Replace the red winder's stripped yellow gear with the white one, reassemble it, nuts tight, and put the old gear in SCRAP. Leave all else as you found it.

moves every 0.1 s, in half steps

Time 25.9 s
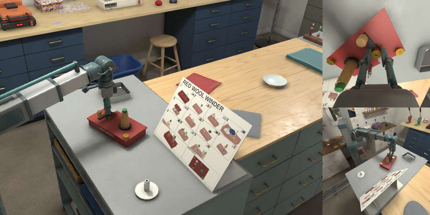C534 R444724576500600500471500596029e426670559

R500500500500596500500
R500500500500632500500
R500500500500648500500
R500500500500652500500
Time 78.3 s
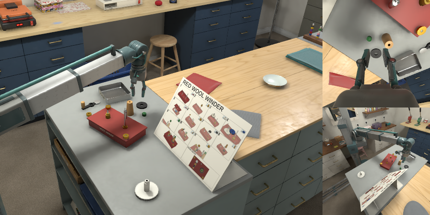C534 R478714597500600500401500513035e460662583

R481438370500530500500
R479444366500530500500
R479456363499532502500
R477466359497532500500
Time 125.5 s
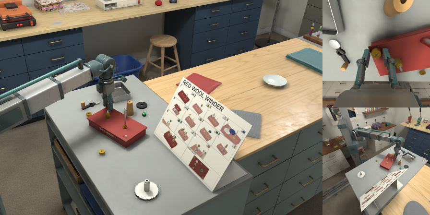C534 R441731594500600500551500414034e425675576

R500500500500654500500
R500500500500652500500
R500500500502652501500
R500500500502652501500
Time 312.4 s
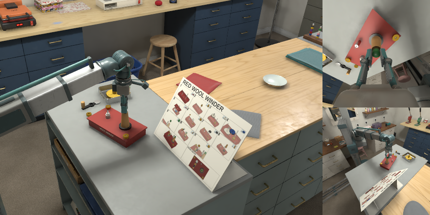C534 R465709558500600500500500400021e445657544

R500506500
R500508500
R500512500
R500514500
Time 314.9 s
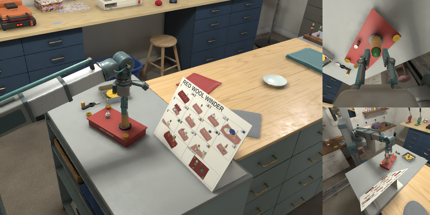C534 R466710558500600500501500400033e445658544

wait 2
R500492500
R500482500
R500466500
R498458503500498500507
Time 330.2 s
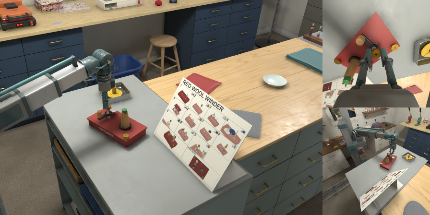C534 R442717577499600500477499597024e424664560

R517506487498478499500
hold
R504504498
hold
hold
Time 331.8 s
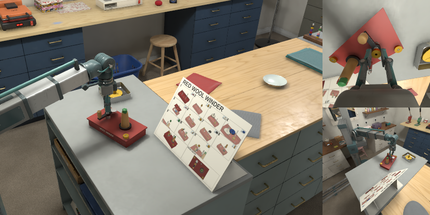C534 R444721576500600500471500596024e426667559

R500510500
R500512500
R500512500
R500510500
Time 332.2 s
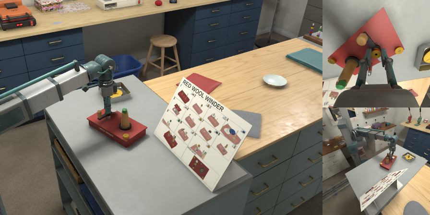C534 R444723576500600500471500596024e426669559

R500506500
hold
hold
R500502500500548500500
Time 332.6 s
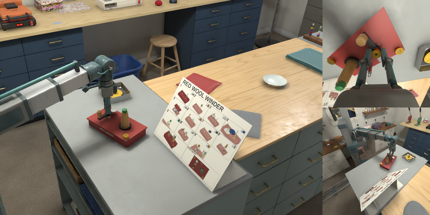C534 R444723576500600500472500596024e426669559

R500502500501598498500
R500502500500638500500
R500502500500650500500
R500502500500654500500
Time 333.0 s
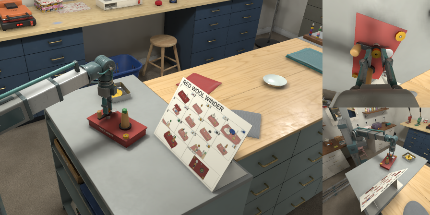C534 R444723576500600500544500590024e426669559

R500502500500654500500
R500502500500654500500
R500502500500654500500
R500502500500654500500
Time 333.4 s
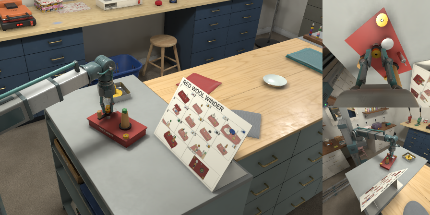C534 R444723576500600500597500522024e426669559

R500502500500656500500
R500502500500656500500
R500502500500654500500
R500502500500654500500
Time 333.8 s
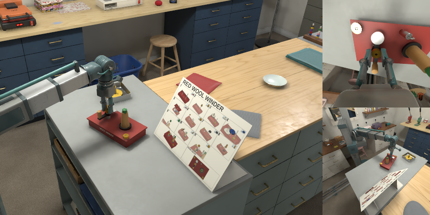C534 R444723576500600500578500438024e426669559

R500502500500654500500
R500502500500654500500
R500502500500654500500
R500502500500654500500
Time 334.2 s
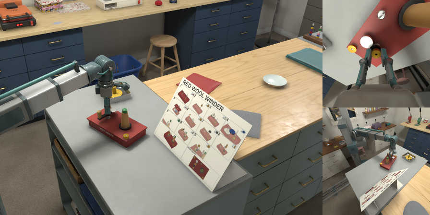C534 R444723576500600500502500400024e426669558

R500502500500656500500
R500502500500656500500
R500502500500654500500
R500502500500654500500
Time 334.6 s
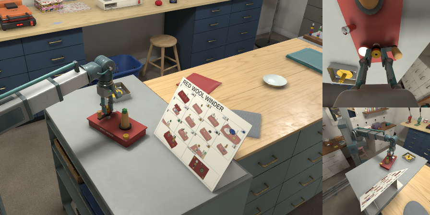C534 R444723576500600500423500436024e426669559

R500502500500654500500
R500502500500654500500
R500502500500646500500
R500502500500606500500
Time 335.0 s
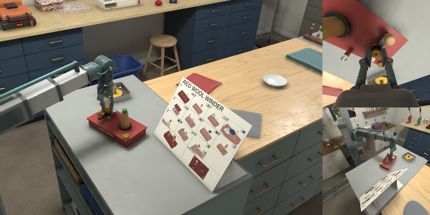C534 R444723576500600500401500517024e426669559

hold
hold
hold
hold
hold
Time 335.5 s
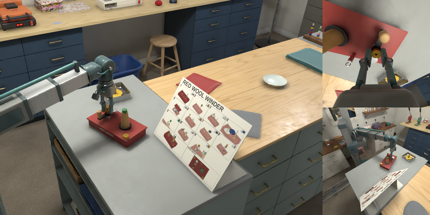C534 R444723576500600500405500532024e426669559

R500502500500500500510
R500502500500490500500
R500502500500450500500
R500502500500402500500
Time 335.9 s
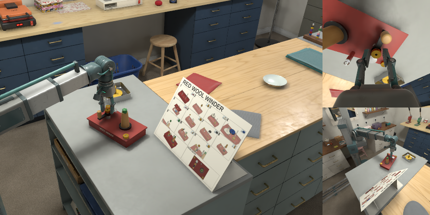C534 R444724576500600500402500518034e426670559

R500500500500368500500
R500500500500352500500
R500500500500348500500
R500500500500346500500
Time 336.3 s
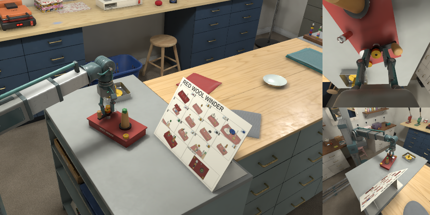C534 R444724576500600500421500439034e426670559

R500500500500346500500
R500500500500348500500
R500500500500348500500
R500500500500346500500
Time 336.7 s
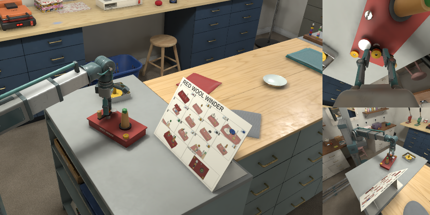C534 R444724576500600500497500400034e426670558

R500500500500346500500
R500500500500346500500
R500500500500346500500
R500500500500346500500
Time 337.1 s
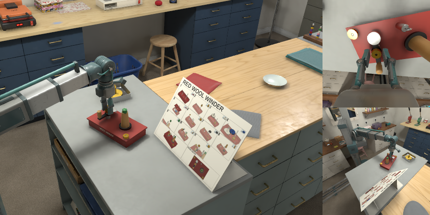C534 R444724576500600500576500435034e426670558

R500500500500346500500
R500500500500348500500
R500500500500348500500
R500500500500348500500
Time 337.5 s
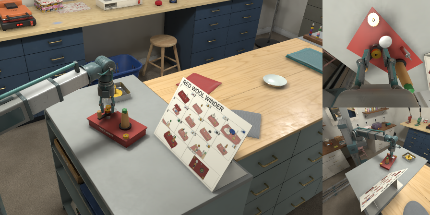C534 R444724576500600500598500518034e426670558

R500500500500346500500
R500500500500346500500
R500500500500346500500
R500500500501346498500
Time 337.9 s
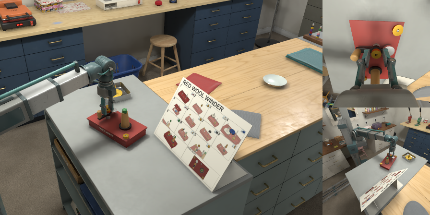C534 R444724576500600500548500588034e426670559

R500500500501346498500
R500500500500354500481
R500500500500398500500
R500500500500454500500
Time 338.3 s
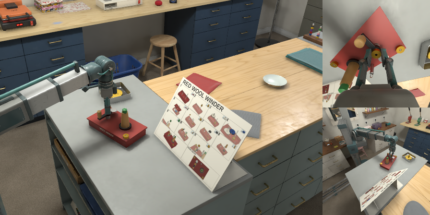C534 R444724576500600500475500597025e426670559

R500500500500530500500
R500500500500590500500
R500500500500632500500
R500500500500648500500
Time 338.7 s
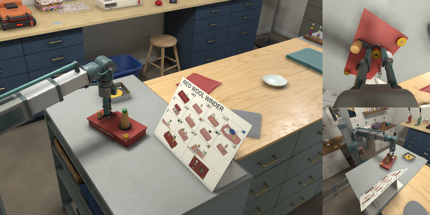C534 R444724576500600500524500597024e426670559

R500500500500652500500
R500500500500652500500
R500500500500654500500
R500500500500654500500
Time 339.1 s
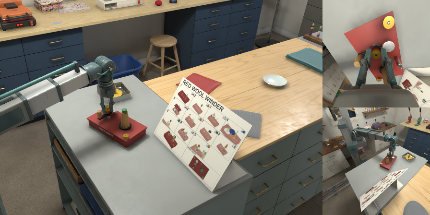C534 R444724576500600500590500543024e426670559

R500500500500654500500
R500500500500654500500
R500500500500654500500
R500500500500654500500
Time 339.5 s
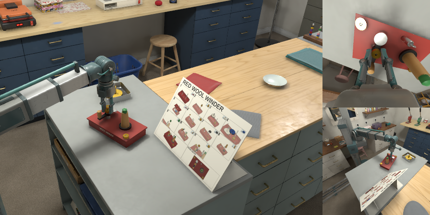C534 R444724576500600500590500456024e426670559

R500500500500654500500
R500500500500654500500
R500500500500654500500
R500500500500654500500
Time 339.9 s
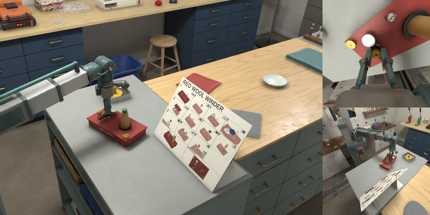C534 R444724576500600500523500403024e426670559

R500500500500654500500
R500500500500652500500
R500500500500652500500
R500500500500654500500
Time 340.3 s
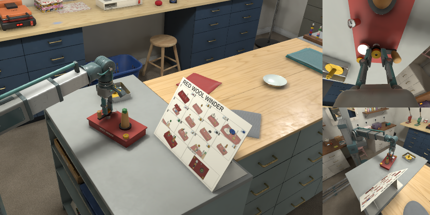C534 R444724576500600500439500421024e426670559

R500500500500654500500
R500500500500654500500
R500500500500654500500
R500500500500646500500
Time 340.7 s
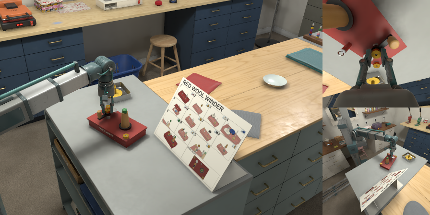C534 R444724576500600500400500498024e426670559

R500500500500604500500
R500500500500556500500
hold
hold
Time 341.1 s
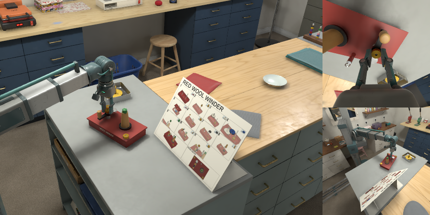C534 R444724576500600500405500532024e426670559

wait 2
R500500500500500500510
R500500500500490500500
R500500500500450500500
R500500500500404500500
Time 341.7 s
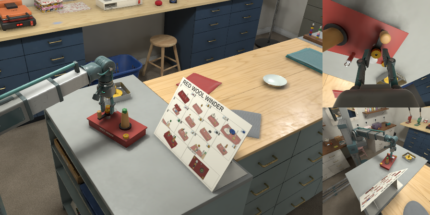C534 R444724576500600500403500525034e426670559

R500500500500368500500
R500500500500354500500
R500500500500348500500
R500500500500346500500
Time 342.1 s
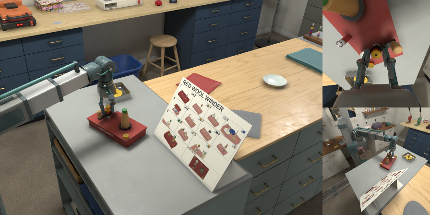C534 R444724576500600500414500448034e426670559

R500500500500346500500
R500500500500346500500
R500500500500348500500
R500500500500348500500
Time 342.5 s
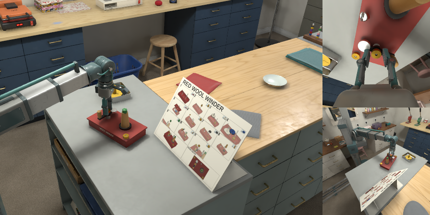C534 R444724576500600500486500401034e426670558

R500500500500346500500
R500500500500346500500
R500500500500346500500
R500500500500346500500
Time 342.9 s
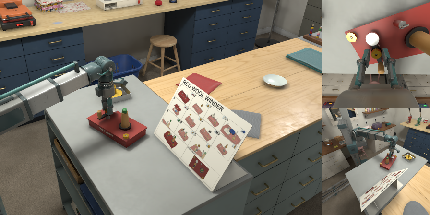C534 R444724576500600500568500427034e426670558

R500500500500346500500
R500500500500346500500
R500500500500348500500
R500500500500348500500
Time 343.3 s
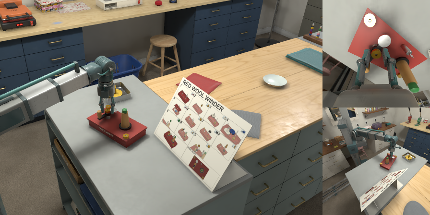C534 R444724576500600500600500507034e426670558

R500500500500346500500
R500500500500346500500
R500500500500346500500
R500500500501346498500
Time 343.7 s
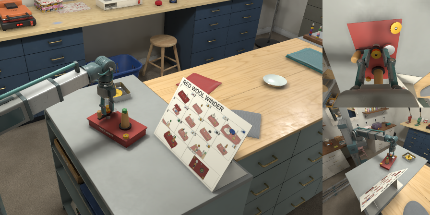C534 R444724576499600500557500582034e426670559

R500500500501346498500
R500500500500356500481
R500500500500398500500
R500500500500454500500
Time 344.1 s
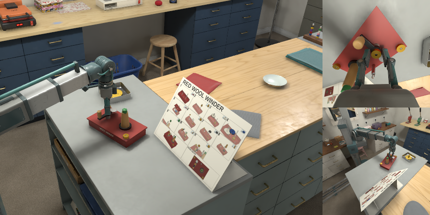C534 R444724576500600500479500598030e426670559

R498500499500530500500
R500500500500590500500
R500500500500632500500
R500500500500648500500
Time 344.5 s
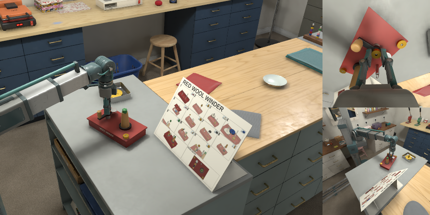C534 R444724576500600500514500599024e426670559

R500500500500652500500
R500500500500652500500
R500500500500654500500
R500500500500654500500
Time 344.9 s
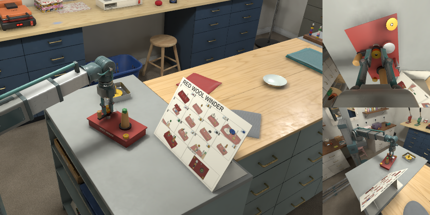C534 R444724576500600500585500552024e426670558

R500500500500654500500
R500500500500654500500
R500500500500654500500
R500500500500654500500
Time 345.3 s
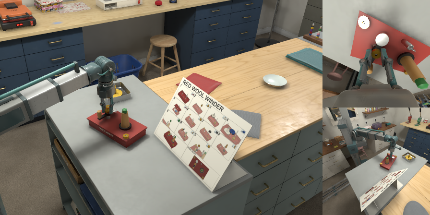C534 R444724576500600500594500467024e426670558

R500500500500654500500
R500500500500654500500
R500500500500654500500
R500500500500652500500
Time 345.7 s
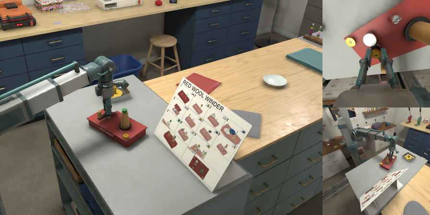C534 R444724576500600500533500406024e426670559

R500500500500652500500
R500500500500654500500
R500500500500654500500
R500500500500654500500
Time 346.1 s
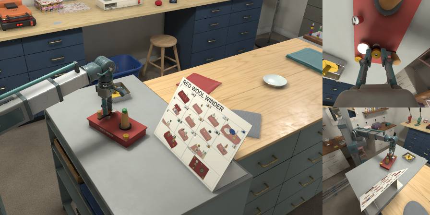C534 R444724576500600500448500415024e426670559

R500500500500654500500
R500500500500654500500
R500500500500654500500
R500500500500646500500
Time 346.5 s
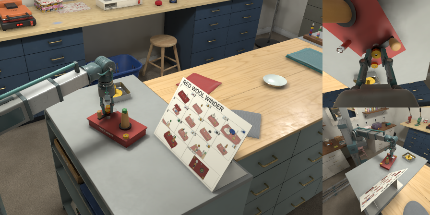C534 R444724576500600500401500487024e426670559

R500500500500604500500
R500500500500556500500
hold
hold
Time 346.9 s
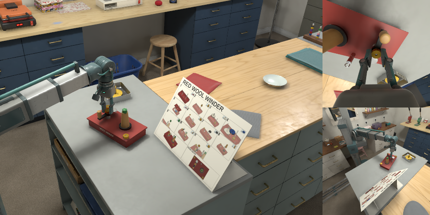C534 R444724576500600500405500532024e426670559

hold
hold
R500500500500500500510
R500500500500490500500
R500500500500450500500
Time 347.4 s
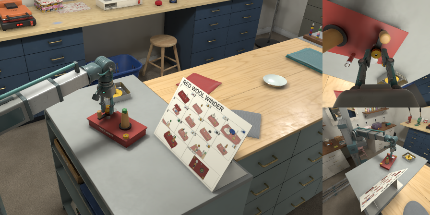C534 R444724576500600500404500529033e426670559

R500498500500404500500
R500498500500368500500
R500500500500354500500
R500500500500348500500
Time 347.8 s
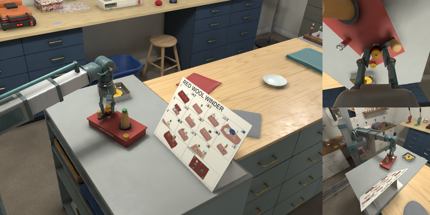C534 R444724576500600500409500458034e426670559

R500500500500346500500
R500500500500346500500
R500500500500346500500
R500500500500346500500
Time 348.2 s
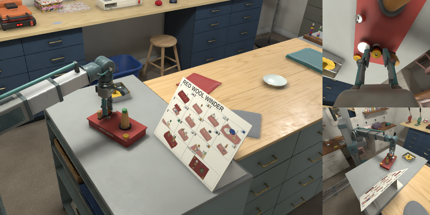C534 R444724576500600500476500403034e426670559

R500500500500346500500
R500500500500348500500
R500500500500348500500
R500500500500346500500
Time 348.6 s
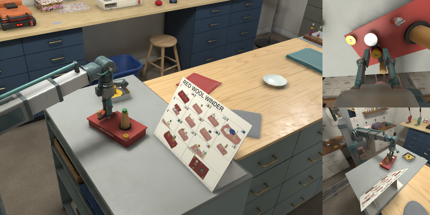C534 R444724576500600500560500420034e426670558

R500500500500346500500
R500500500500346500500
R500500500500346500500
R500500500500346500500
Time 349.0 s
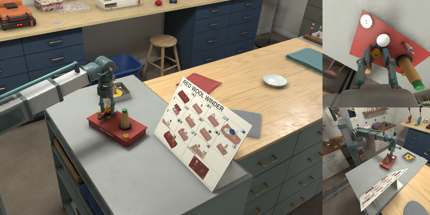C534 R444724576500600500600500496034e426670558

R500500500500346500500
R500500500500348500500
R500500500500348500500
R500500500500348500500
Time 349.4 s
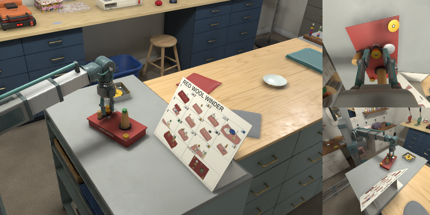C534 R444724576500600500566500575034e426670559

R500500500500346500500
R500500500500346500500
R500500500501354498481
R500500500501396498500
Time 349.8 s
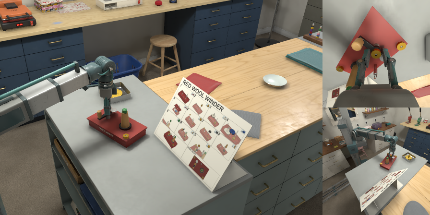C534 R444724576500600500486500599032e426670559

R498500499500454500500
R500500500500530500500
R500500500500592500500
R500500500500632500500
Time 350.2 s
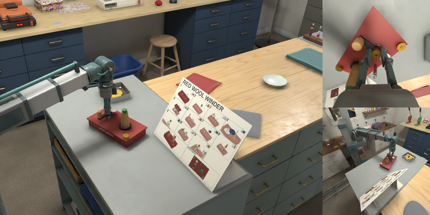C534 R444724576500600500503500600024e426670559

R500500500500648500500
R500500500500652500500
R500500500500652500500
R500500500500654500500
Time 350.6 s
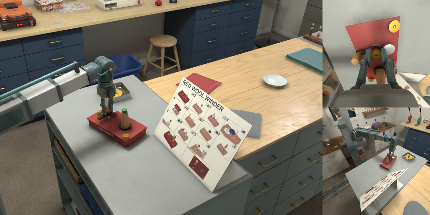C534 R444724576500600500579500562024e426670559

R500500500500654500500
R500500500500654500500
R500500500500654500500
R500500500500654500500
